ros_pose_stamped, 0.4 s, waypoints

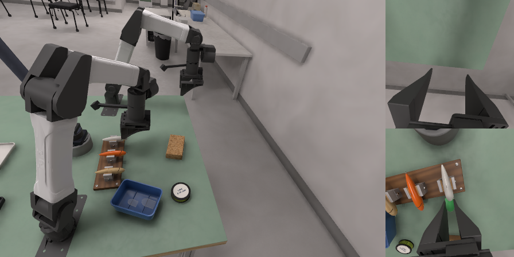R 169 7 62, -10 -2 -100, -9 100 -1, 17. L 398 292 109, 3 -2 -100, 0 100 -2, 75. Camera 325 -536 567, 14 75 -64, 99 -9 11
right_pose: {position: {x: 0.1694, y: 0.0074, z: 0.0616}, orientation: {x: 0.044, y: -0.998, z: 0.006, w: 0.049}}
right_gripper: {position: 0.0173}
left_pose: {position: {x: 0.3979, y: 0.2922, z: 0.1088}, orientation: {x: -0.002, y: 1.000, z: -0.011, w: 0.012}}
left_gripper: {position: 0.0750}

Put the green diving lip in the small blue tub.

right_pose: {position: {x: 0.1764, y: 0.0086, z: 0.0690}, orientation: {x: 0.045, y: -0.998, z: 0.003, w: 0.045}}
right_gripper: {position: 0.0154}
left_pose: {position: {x: 0.3979, y: 0.2921, z: 0.1088}, orientation: {x: -0.002, y: 1.000, z: -0.011, w: 0.012}}
